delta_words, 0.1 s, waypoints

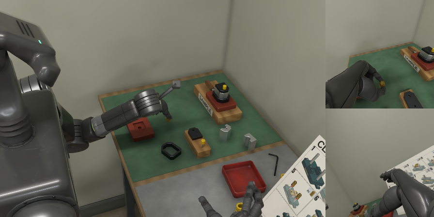R 150 676 506, 1 13 99, 93 -36 4, 96, tips 15 -12 123, 21 106 124, 4 106 125, -13 107 122, -28 104 102. L 21 837 975, 46 87 19, 39 0 -92, 5, tips 15 -31 124, 16 -58 125, 7 -45 63, -10 -43 56, -22 -42 51. Base. Camera 955, 0 64 77, 100 0 0

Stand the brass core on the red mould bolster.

R near 1 L left 82 down 8 away 27 ccw 4 close 5t501489496i501512496m500501501r500502501l500500500 B500500500
